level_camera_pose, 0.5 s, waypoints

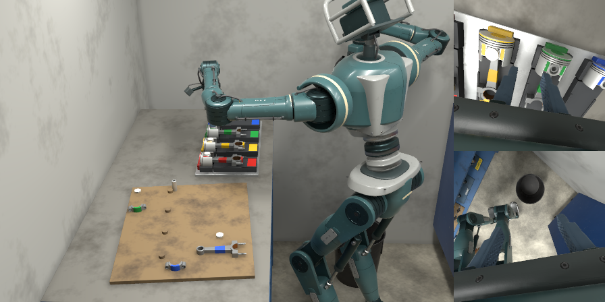R 508 843 2176, 0 100 0, 71 0 71, 80. L -89 916 1901, 0 100 0, 4 0 100, 36. Base. Camera 1025, -2 48 88, 100 4 0
R627711794500600500571500571080 L478729725500600500504500600036 B500500500

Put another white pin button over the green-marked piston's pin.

R627711794500600501571499571080 L480728679500600500466500594036
